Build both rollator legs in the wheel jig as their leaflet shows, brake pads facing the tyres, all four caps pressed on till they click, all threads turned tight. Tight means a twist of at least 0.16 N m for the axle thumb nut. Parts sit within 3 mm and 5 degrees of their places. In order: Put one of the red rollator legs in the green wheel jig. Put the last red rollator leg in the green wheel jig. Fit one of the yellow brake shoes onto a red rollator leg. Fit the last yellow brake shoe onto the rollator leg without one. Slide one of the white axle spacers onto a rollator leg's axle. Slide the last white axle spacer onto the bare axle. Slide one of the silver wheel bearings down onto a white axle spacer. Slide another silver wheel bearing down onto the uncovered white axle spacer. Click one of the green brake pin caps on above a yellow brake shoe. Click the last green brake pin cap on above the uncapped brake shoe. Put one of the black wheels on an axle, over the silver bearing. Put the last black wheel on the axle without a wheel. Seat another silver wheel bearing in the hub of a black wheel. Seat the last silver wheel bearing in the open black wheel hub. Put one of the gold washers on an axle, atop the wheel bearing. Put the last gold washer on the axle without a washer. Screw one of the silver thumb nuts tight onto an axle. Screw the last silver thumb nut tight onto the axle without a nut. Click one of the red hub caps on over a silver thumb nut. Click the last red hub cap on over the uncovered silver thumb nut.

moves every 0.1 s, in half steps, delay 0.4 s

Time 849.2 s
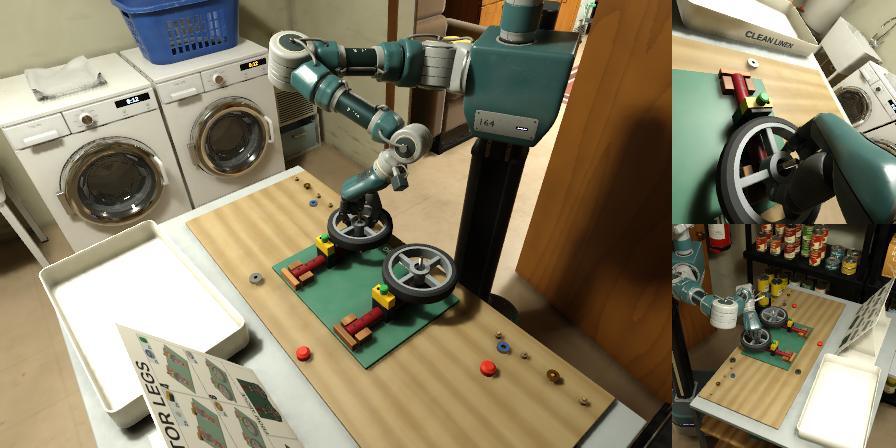C539 R506652441501600500401501515020t515522624i515569625m506545563r490543556l478542551e474575487

R504494499t500499500
R504488501t500498500i500502500
R504480501t500498500i500502500
R502468501t500495500i500505500m500500501r500500501l500500501
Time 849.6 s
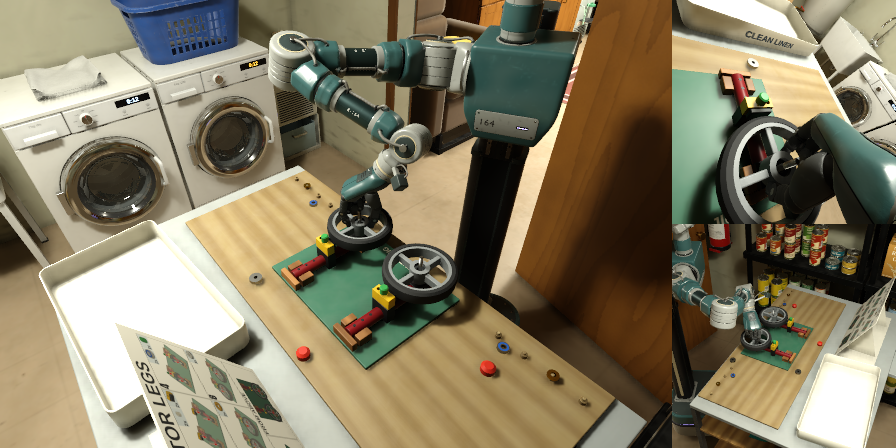C539 R506652441501600500401501515021t515521624i515570626m506545563r490543556l478542551e474575487

R502458501t500491500i500510500m500499505r500500503l500498504
R502452501t500493500i500509500m500498507r500499503l501497504
R504454501m500498508r500498507l500499504
R504472501m500500506r500499504l500500502
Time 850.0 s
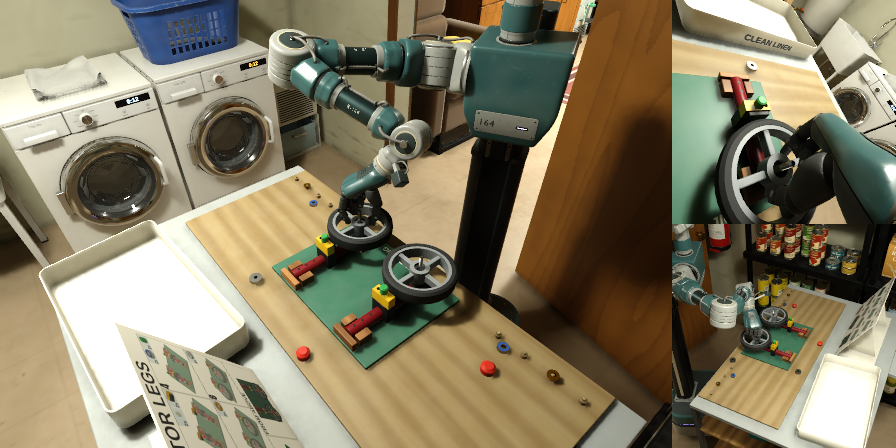C539 R506649440501600500401501515025t515518625i515573626m506545563r490543556l478542551e474574488

R502490501i500501500m500501504r500500504l500500502
Rr500500502
Rr500500502l500500502
Rm500500501r500500502l500500502
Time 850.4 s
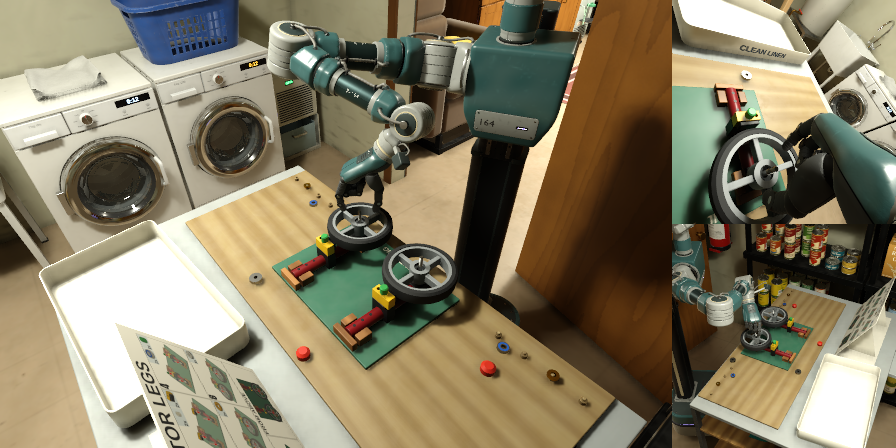C539 R506639441501600500401501515036t515511625i515582626m506543571r490541561l478540555e474570491

Rr500500502
Ri500501500
Rt500495501i500507501
Rt500487500i500515500r500499500
Rt500481499i500520498l501500501
Rt500482498i501516497
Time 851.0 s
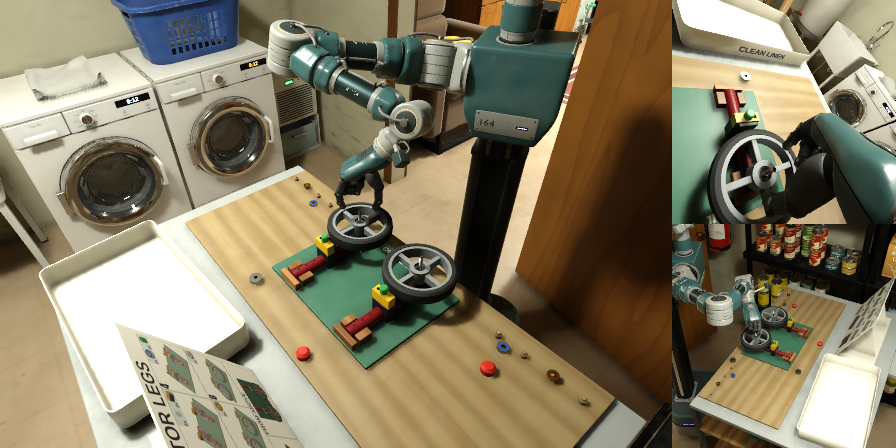C539 R506639441500600500401500515037t515511625i515583626m506544574r490541565l478540558e474570491

hold
Ri500503499
hold
hold
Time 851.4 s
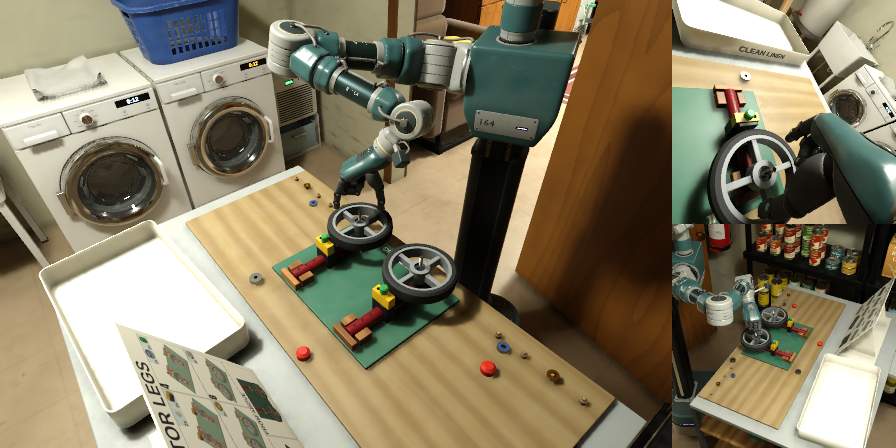C539 R506639441501600500401500515061t515496625i515600625m506544574r490540566l479539559e474570491

R489492513501504502500t500505501i500496501e495498526
R473486529501508502500t500511501i500487502e494498552
R459488547500514500500t500515501i500482497e491508579
R450494560500520500500t500513497i500485494
R445502570500526500500t500511492i500488487
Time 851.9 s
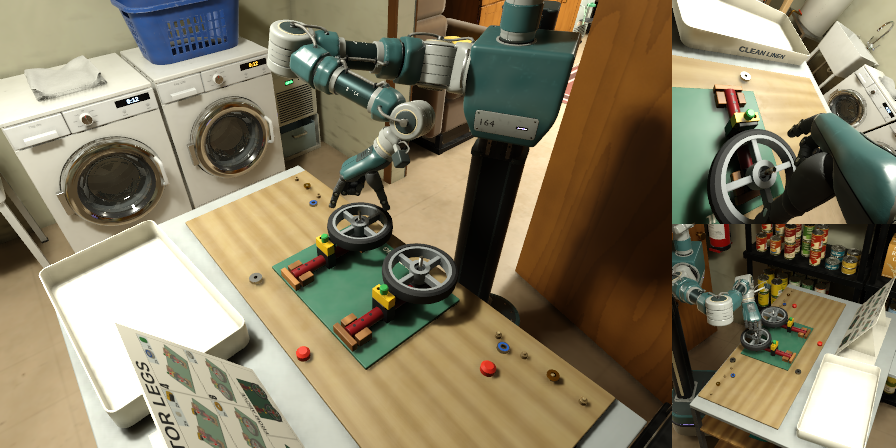C539 R506639441501600500401500515072t515488623i515606623m506544574r490540566l479539559e474570491

R442510575500532500500t500513483i501489486
R448518579501534502500i501490489
R456526579501534502500t501509490i501497495
R462536579501536502500t500504496i500498499
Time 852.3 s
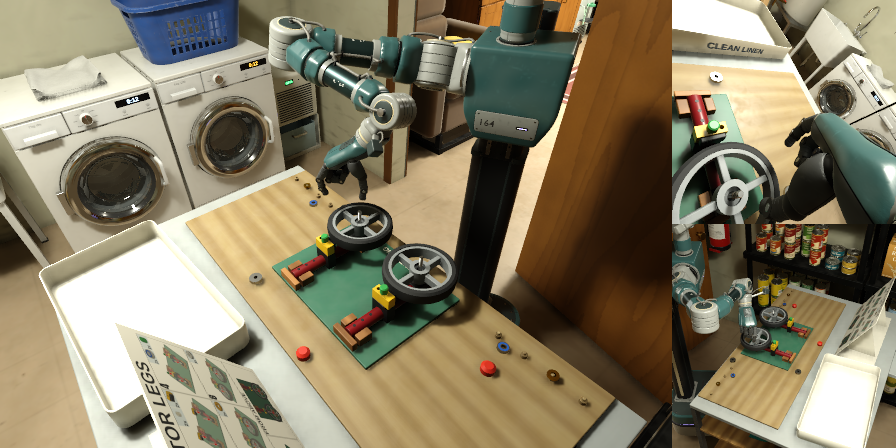C539 R496637451500600500404500527045t515504623i515586620m506544574r490540566l479539559e473572506

R466544578502536501500t499500500i500499500
R474558570502532501500t500502500i501495499m500500499r500500499
R480566560500528500500t500501500i500499500m499500500r499500500
R487568543500522500500t501502499m500500501
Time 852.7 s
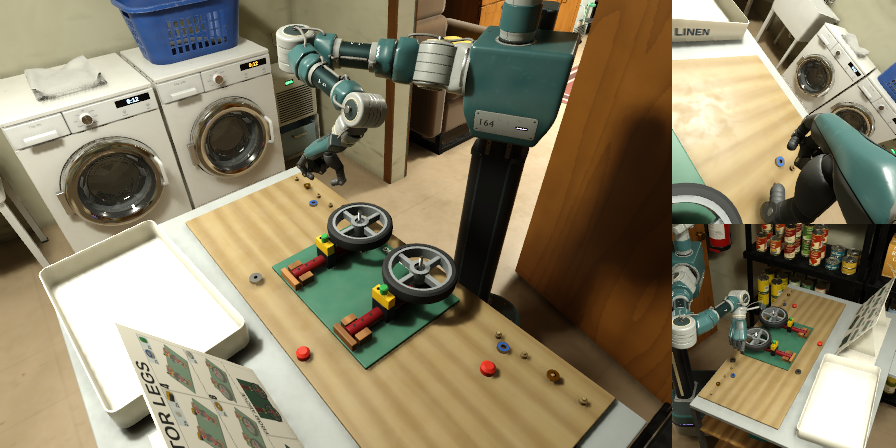C539 R485642468500600500413500549028t516517607i516576608m506544574r490540566l479539559e474581527

R493564527501516502500m500500501r500500501
R499552511501508502500i500501500
R501538502
R502520499
